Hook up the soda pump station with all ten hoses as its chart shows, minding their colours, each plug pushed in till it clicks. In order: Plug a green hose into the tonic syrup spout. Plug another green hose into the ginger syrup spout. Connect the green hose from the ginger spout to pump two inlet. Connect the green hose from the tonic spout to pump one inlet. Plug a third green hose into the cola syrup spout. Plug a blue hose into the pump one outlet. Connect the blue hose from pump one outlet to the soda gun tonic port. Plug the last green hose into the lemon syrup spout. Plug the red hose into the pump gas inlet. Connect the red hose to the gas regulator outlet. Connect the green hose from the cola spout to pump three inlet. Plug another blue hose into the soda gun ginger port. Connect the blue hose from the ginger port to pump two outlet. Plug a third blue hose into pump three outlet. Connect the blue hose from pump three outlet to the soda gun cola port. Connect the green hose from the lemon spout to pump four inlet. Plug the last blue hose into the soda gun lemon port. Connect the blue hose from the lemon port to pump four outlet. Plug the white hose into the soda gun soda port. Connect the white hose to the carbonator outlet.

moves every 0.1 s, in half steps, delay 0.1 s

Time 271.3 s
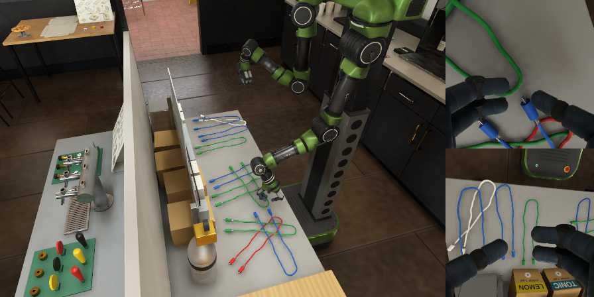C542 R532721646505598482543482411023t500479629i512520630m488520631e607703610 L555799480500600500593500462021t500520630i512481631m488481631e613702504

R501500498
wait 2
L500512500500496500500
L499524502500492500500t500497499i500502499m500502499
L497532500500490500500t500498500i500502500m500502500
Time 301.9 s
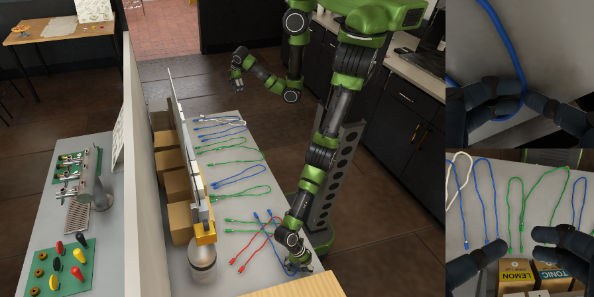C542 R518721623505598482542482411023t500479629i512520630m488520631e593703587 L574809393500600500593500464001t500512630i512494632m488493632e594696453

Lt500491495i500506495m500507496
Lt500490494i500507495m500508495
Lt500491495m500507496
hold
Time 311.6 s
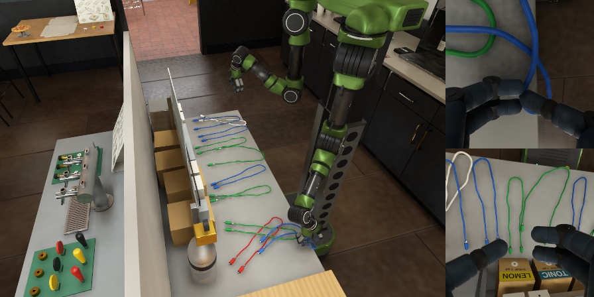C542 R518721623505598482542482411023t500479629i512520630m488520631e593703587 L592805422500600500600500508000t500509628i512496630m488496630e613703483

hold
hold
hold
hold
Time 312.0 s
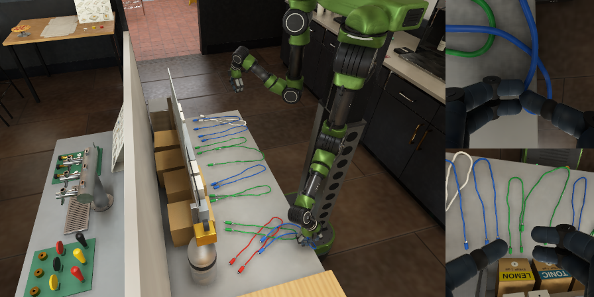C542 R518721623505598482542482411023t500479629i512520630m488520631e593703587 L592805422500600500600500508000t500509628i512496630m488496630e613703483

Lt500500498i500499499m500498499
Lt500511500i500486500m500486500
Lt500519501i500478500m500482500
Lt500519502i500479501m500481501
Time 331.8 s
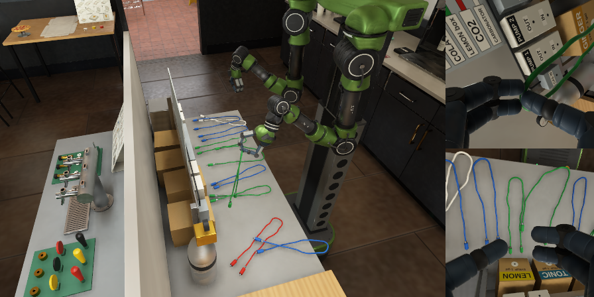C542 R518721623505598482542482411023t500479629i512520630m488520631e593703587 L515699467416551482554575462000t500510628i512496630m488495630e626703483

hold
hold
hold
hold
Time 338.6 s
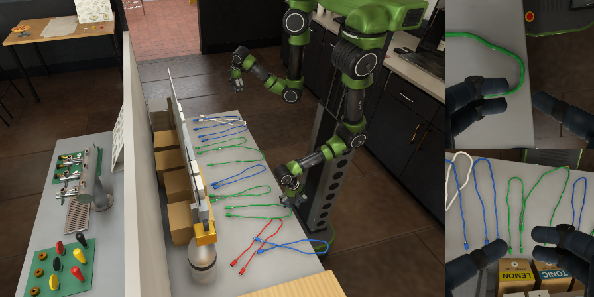C542 R518721623505598482542482411023t500479629i512520630m488520631e594703587 L582795469500600499600500504023t500520629i512481631m488481630e638700491

R514506403503494510500 L490422447501548506500
R517506389503494512500 L488410437501554506500
R517508382503494512500 L484404435501558506500
R516508381502494514500 L480404434500558507500
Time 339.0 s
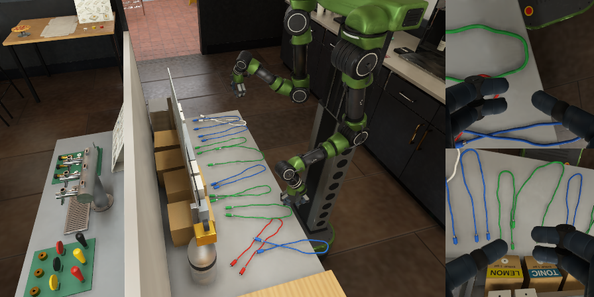C542 R520722606499599485546487412023t500479629i512520630m488520631e607701588 L580781460496600501597504475023t500520629i512481631m488481630e641699495

R515508383500494513500 L470406434498558506500
R515508383500494513500 L463408434499556504500
R513510381500494513500 L463408434501556506500
R514510380500492513500 L471406432501556506500
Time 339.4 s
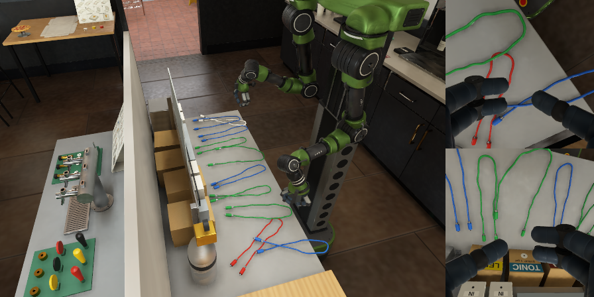C542 R523724587493599486550492414023t500479629i512520630m488520631e614699596 L576767449493600503584508446023t500520629i512481631m488481630e640699497

R514510380500492513500 L486402433502560507500
R516510378500494513500 L496400436504560505500
R516508378499494512500 L508398438505562504500
R516508381500494510500 L510398437503562502500
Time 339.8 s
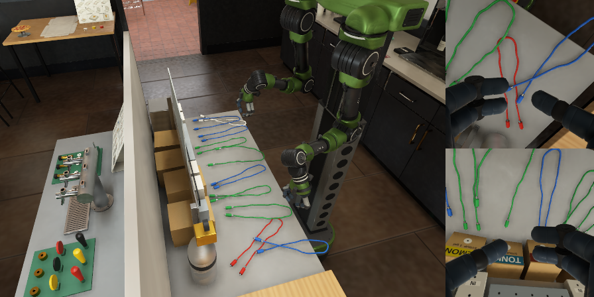C542 R525726563484598487555498416023t500479629i512520630m488520631e605700608 L572747436491599509555513418023t500520629i512481631m488481630e632700499

R513508394500494510500 L503400437503562502500
R510506412500494507500 L493402437505560504500
R506504444499496504500 L490414441503554502500
L491428453503544502500
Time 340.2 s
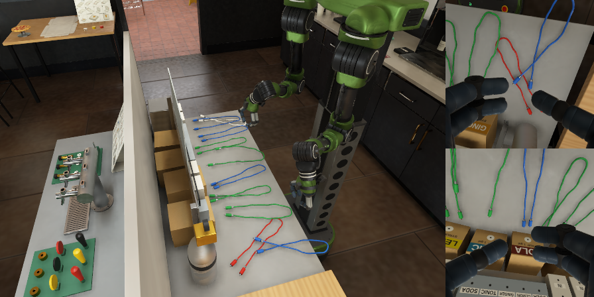C542 R528727545478597487558502418023t500479629i512520630m488520631e595702605 L572729425494599515521516404023t500520629i512481631m488481630e622702494

L496454472503528500500
hold
hold
hold
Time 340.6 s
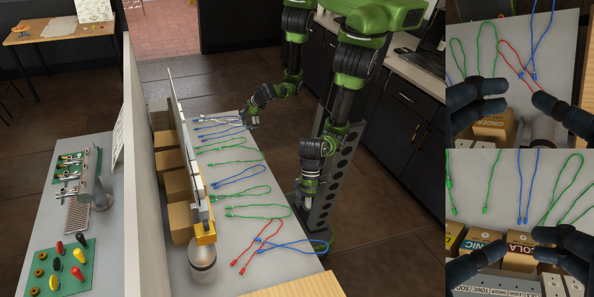C542 R528727543478597487558502419023t500479629i512520630m488520631e595702604 L571721420496598518505518402023t500520629i512481631m488481630e618703489

hold
hold
hold
B503502500
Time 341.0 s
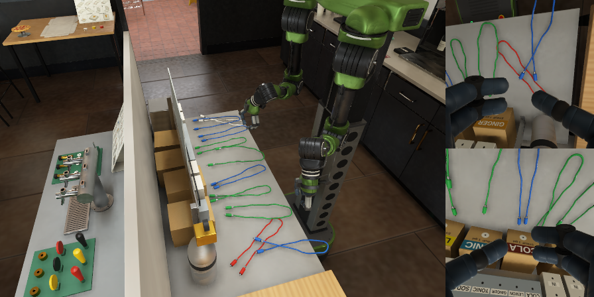C542 R528727543478597487558502419023t500479629i512520630m488520631e595702604 L571721420496598518505518402023t500520629i512481631m488481630e618703489

B511508500
B522516499
L495504494500500500500 B533524498
L490506487 B542530498
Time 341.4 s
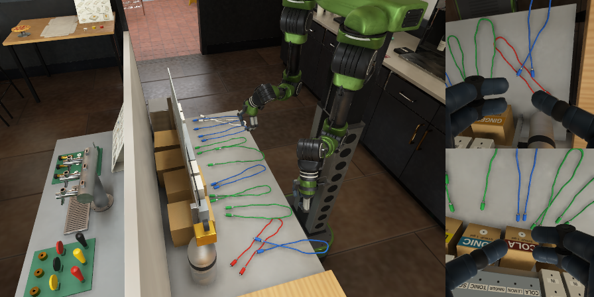C542 R522727537478596486558502418023t500479629i512520630m488520631e588702596 L565721413496598517505517402023t500520629i512481631m488481630e611703481

B547534499
B548535499
B546534498
B541530498
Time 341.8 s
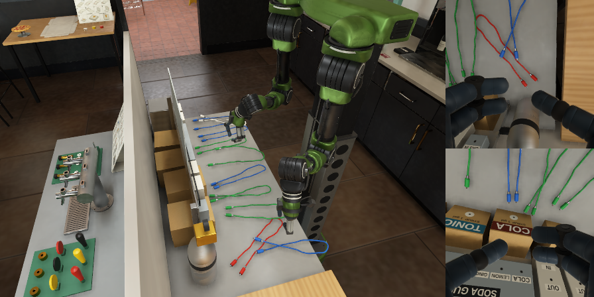C542 R504727515478597487558502418023t500479629i512520630m488520631e573702577 L546722391496598518504518402023t500520629i512481631m488481630e594703461

B534524499
B524517499
B512509499
R505498506
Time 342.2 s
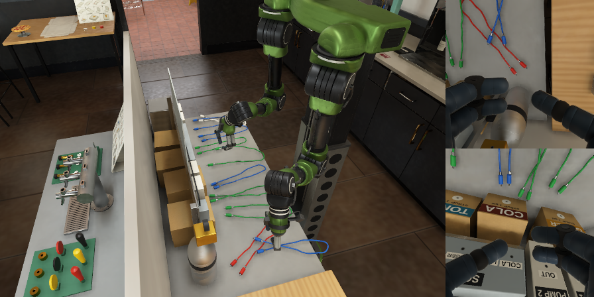C542 R495727505478597487557502418023t500479629i512520630m488520631e564702567 L537722381496598518504518402023t500520629i512481631m488481630e586703451

hold
hold
hold
hold
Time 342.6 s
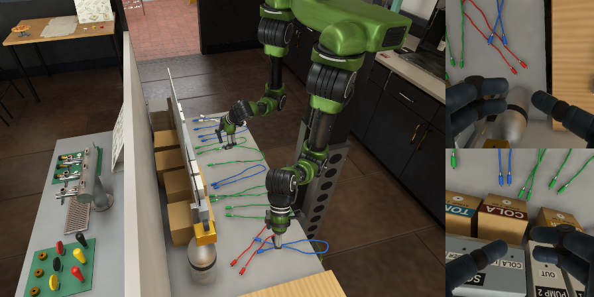C542 R497727507478597487557502418023t500479629i512520630m488520631e564702567 L539721383496598517504517402023t500520629i512481631m488481630e586703451

hold
hold
hold
hold
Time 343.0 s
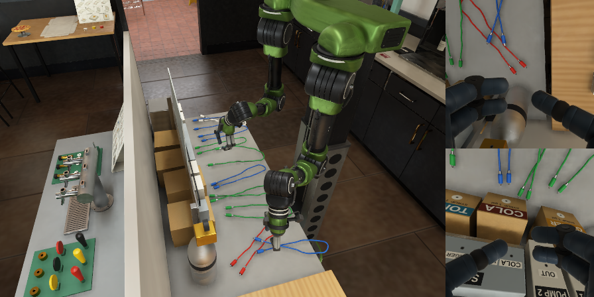C542 R496727506478597487557502418023t500479629i512520630m488520631e564702566 L538722382496598518504518402023t500520629i512481631m488481630e586703451

hold
hold
R500504500
R498532493502504497500
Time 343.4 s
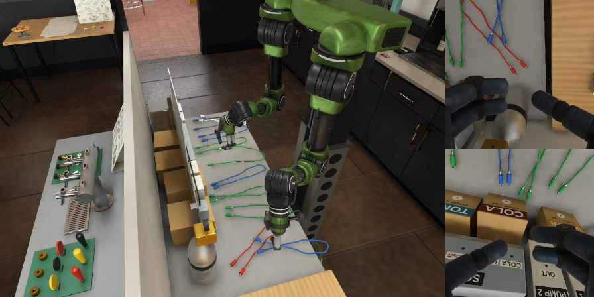C542 R496727506478597487557502418023t500479629i512520630m488520631e564702566 L538721382496598517504518402023t500520629i512481631m488481630e586703451

R497566488504508495500
R495596481505512491500
R494614478506512489500
R491620475504514488500
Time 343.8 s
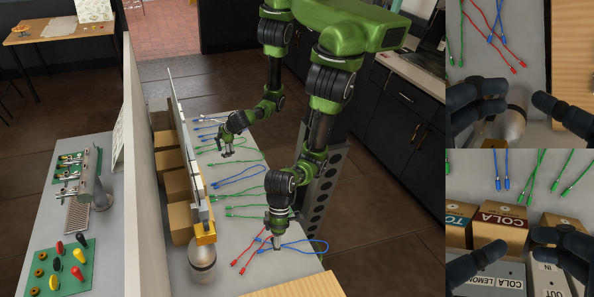C542 R495742503482598491552502415023t500479629i512520630m488520631e562703563 L538721382496598517504518402023t500520629i512481631m488481630e586703451

R493624477504514488500
R491622475504514488500
R493624477504514488500
R493622477504514488500
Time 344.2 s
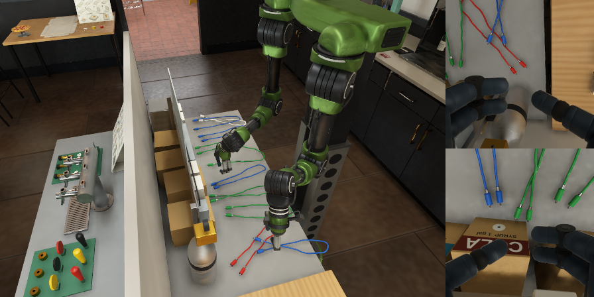C542 R494765498489599496545501411023t500479629i512520630m488520631e557703556 L538721382496598517504517402023t500520629i512481631m488481630e586703451

R493622477503514490500
R491622475503514490500
R491620475503514490500
R491606475503514490500
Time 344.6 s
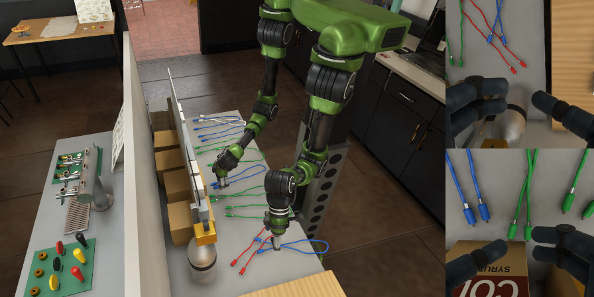C542 R492788494496600499537501407023t500479629i512520630m488520631e548703544 L538721382496598517504517402023t500520629i512481631m488481630e586703451

R493586477502512491500
R495552484
R500522493500502497500 L503498502
hold
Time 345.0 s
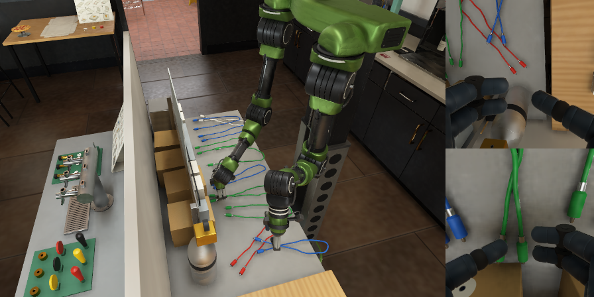C542 R491799490500600500531500405023t500479629i512520630m488520631e541701534 L538722382496598517504518402023t500520629i512481631m488481630e586703451

hold
hold
hold
hold
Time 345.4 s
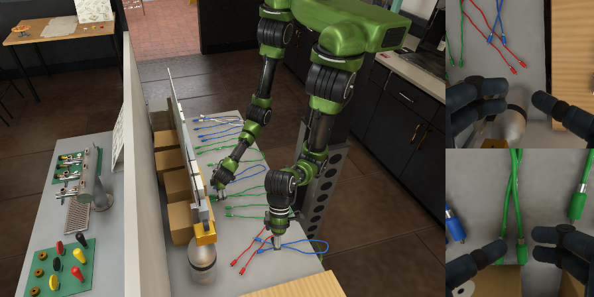C542 R491799490500600500532500405023t500479629i512520630m488520631e541701534 L538721382496598517504518402023t500520629i512481631m488481630e586703451

R490510497t500501499m500499499
R481520495t500504498i500498499m500497498
R476528495t500501499i500499500m500499499
R481530495t500503499i500497499m500497499
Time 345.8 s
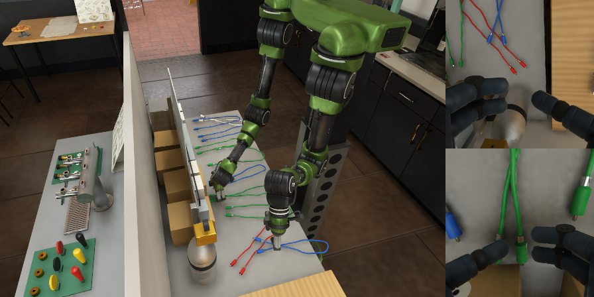C542 R489802490500600500532500405020t500482628i512519630m488518630e539700532 L538721382496598517504518402023t500520629i512481631m488481630e586703451

R487530497t500506498i500495499m500495499
R496528499t500507497i500495498m500494498
R499524502t500499501i500500501m500500501
R503520502t500496503
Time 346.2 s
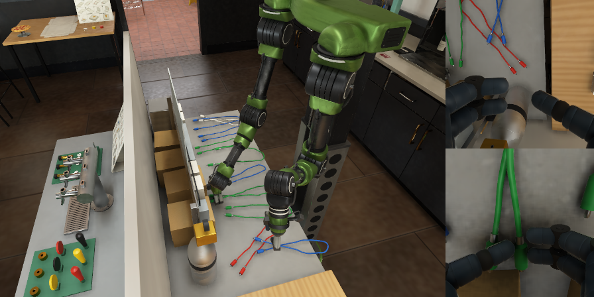C542 R487808489500600500532500405011t500487626i512515629m488514629e533697524 L538721382496598517504518402023t500520629i512481631m488481630e586703451

hold
Rt500496503
hold
Rt500503501i500495500m500496500
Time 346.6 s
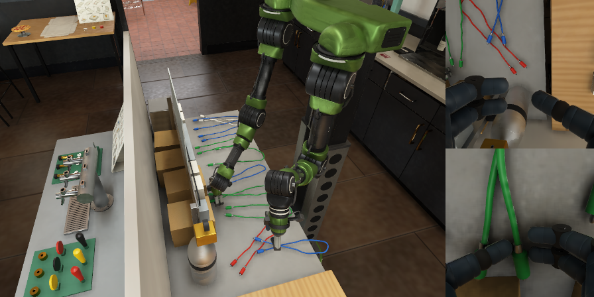C542 R487809489500600500532500405016t500484628i512516630m488516630e532696523 L538721382496598517504518402023t500520629i512481631m488481630e586703451

hold
Rt500504501m500495500
Rt500499501i500495500m500500501
R502502501i500495500m500501500
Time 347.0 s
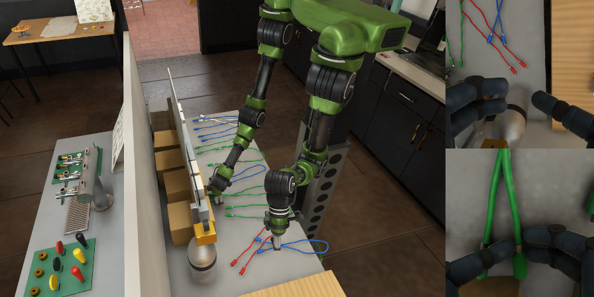C542 R487809489500600500532500405009t500487629i512511630m488513631e532696523 L538721382496598517504518402023t500520629i512481631m488481630e586703451

hold
Ri500495500
Ri500495500
Ri500495500
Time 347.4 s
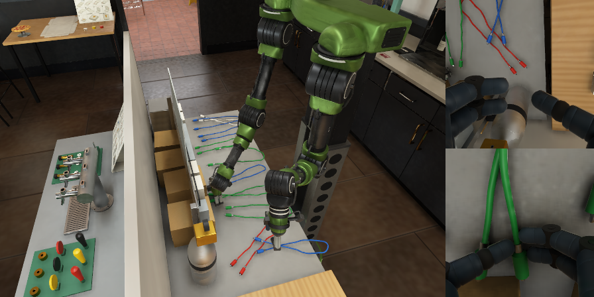C542 R487809489500600500532500405008t500486628i512507631m488514631e532696523 L538721382496598517504518402023t500520629i512481631m488481630e586703451

Ri500495500
Ri500494500
Rt500501500i500498499m500498499
Rt500505498i500496497m500495498
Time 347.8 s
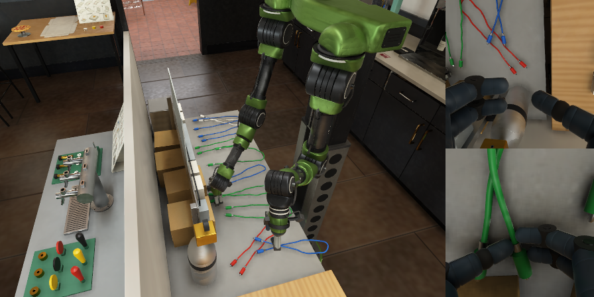C542 R487809489500600500532500405007t500485629i512504632m488514631e532696523 L538721382496598517504518402023t500520629i512481631m488481630e586703451

Rt500508496i500495496m500493497
Ri500494496
hold
hold
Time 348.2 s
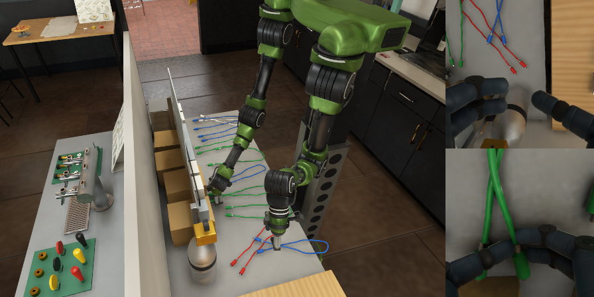C542 R487809489500600500532500405005t500487628i512504630m488513630e532696523 L538721382496598517504518402023t500520629i512481631m488481630e586703451

hold
Rt500506497i500496497m500495498
Rt500502499i500502499m500499499
Rt500497501i500510500m500503500
Rt500496501i500511500m500504500
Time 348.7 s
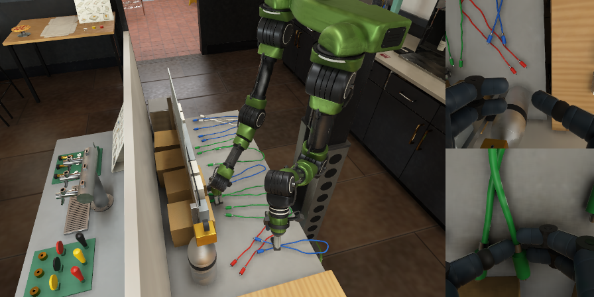C542 R487809489500600500532500405008t500486628i512508630m488514630e532696523 L538721382496598517504518402023t500520629i512481631m488481630e586703451

Rt500495502i500511500
Rt500495502i500506500
R500492503t500495503i500502501
R500476503
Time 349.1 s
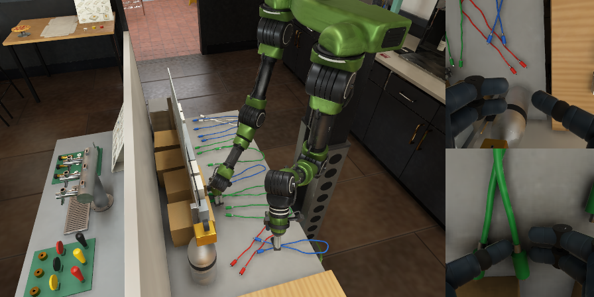C542 R487809489500600500532500405018t500483629i512517630m488517630e532696523 L538721382496598517504518402023t500520629i512481631m488481630e586703451

R500460503t500497502i500499500
R503450502t500501500
R503458502t500502499
hold
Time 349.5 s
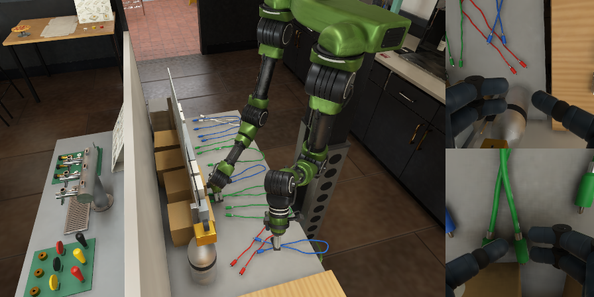C542 R487801489500600500532500405019t500481630i512517631m488517630e537699530 L538721382496598517504518402023t500520629i512481631m488481630e586703451

R502490501
hold
hold
hold
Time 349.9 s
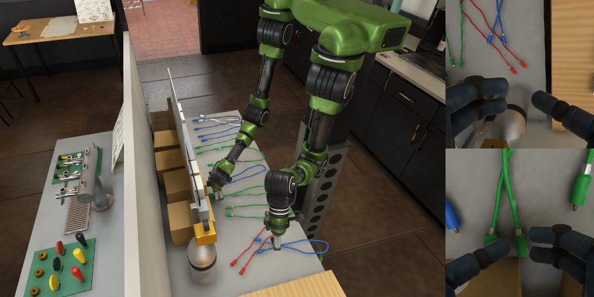C542 R487800489500600500532500405018t500482630i512517630m488517630e538699530 L538721382496598517504518402023t500520629i512481631m488481630e586703451

R509512505500494500500
R517522508500486500500
R518530509500486500500
R512530507500488500500
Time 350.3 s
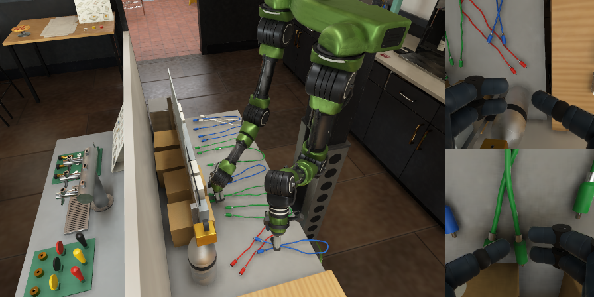C542 R488803489500600500536500407018t500482630i512517630m488517630e538699530 L538721382496598517504518402023t500520629i512481631m488481630e586703451

R509528505
R503524502
R502520501
R502516501
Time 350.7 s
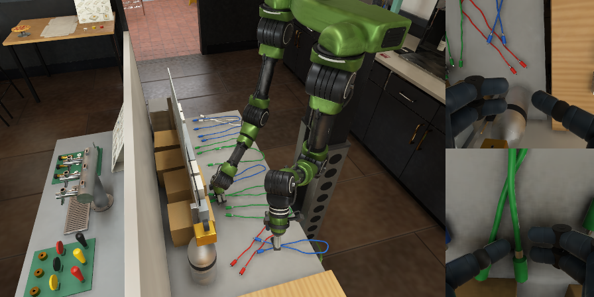C542 R489808490500600500540500408018t500482630i512517630m488517630e536698528 L538721382496598517504518402023t500520629i512481631m488481630e586703451

R502510501
hold
Rt500503501i500496500m500496500
Ri500495500m500495500
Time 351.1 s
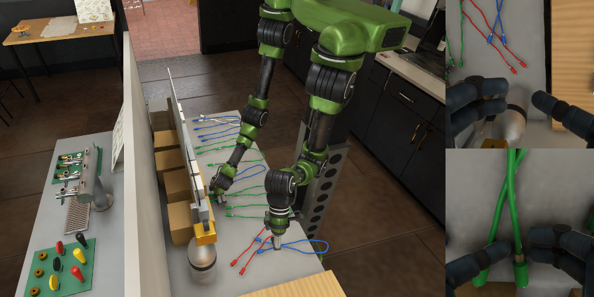C542 R489809490500600501540501408016t500483628i512516630m488516630e536698526 L538721382496598517504518402023t500520629i512481631m488481630e586703451

Rt500503501i500495500
Rt500503501i500495500m500495500
Rt500503501i500495500m500496500
Ri500495500m500496500
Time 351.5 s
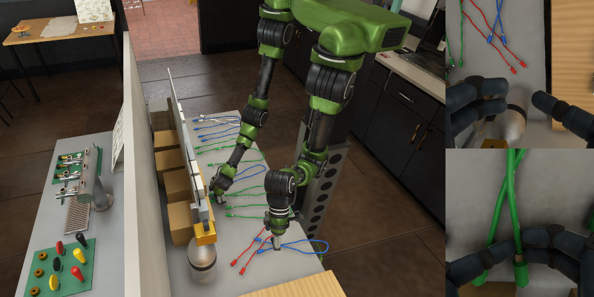C542 R489809490500600501540501408005t500488628i512510630m488510630e535698526 L538721382496598517504518402023t500520629i512481631m488481630e586703451

Rt500503501i500495500m500501500
Rt500503501i500495500m500501500
Rt500499501i500495500
Ri500499500
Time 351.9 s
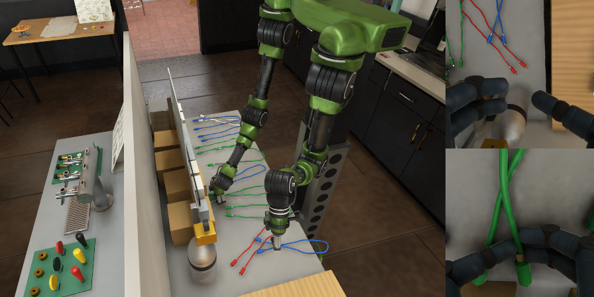C542 R489809490500600501540500408004t500488629i512507631m488511631e536698526 L538721382496598517504518402023t500520629i512481631m488481630e586703451

Rt500502499i500497498m500497499
Rt500506497i500496497m500495497
Rt500508496i500494496m500493497
hold
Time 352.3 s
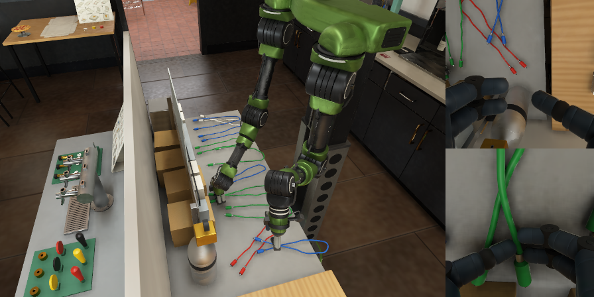C542 R489809490500600501540500408003t500489628i512506630m488510630e535698526 L538721382496598517504518402023t500520629i512481631m488481630e586703451

hold
hold
Rt500506498i500496498m500496498
Rt500501499i500502499m500501499
Rt500496501i500508500m500505500
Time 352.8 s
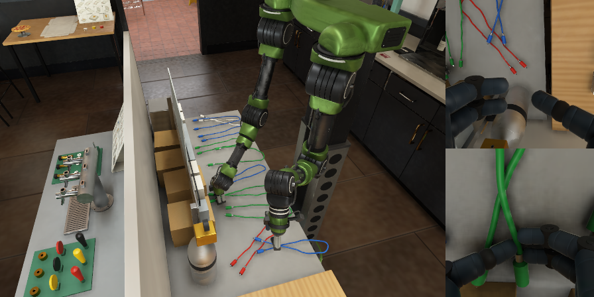C542 R489809490500600500540500408002t500489628i512506630m488509630e535698526 L538721382496598517504518402023t500520629i512481631m488481630e586703451

Rt500494502i500510501m500507501
Rt500493503i500509501m500507501
Rt500492503i500508501
Rt500493503i500506501m500504501
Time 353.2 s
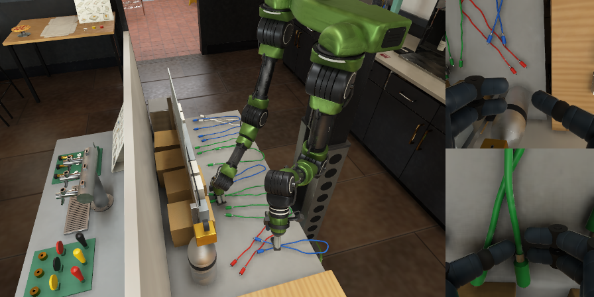C542 R489809490500600500540500408012t500486627i512514630m488515630e535698526 L538721382496598517504518402023t500520629i512481631m488481630e586703451

Rt500493503m500503501
R504496505t500494503i500502501m500502501
R504478505t500499501i500499500m500499500
R504462505t500505498i500495498m500495498
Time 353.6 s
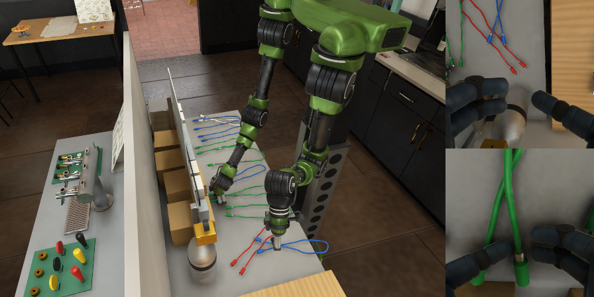C542 R489809490500600501540500408022t500481629i512520631m488519631e537699528 L538722382496598517504518402023t500520629i512481631m488481630e586703451

R500450503t500510495i500493497m500493497
R503458502
Rt500496503i500501502m500502502
R502490501
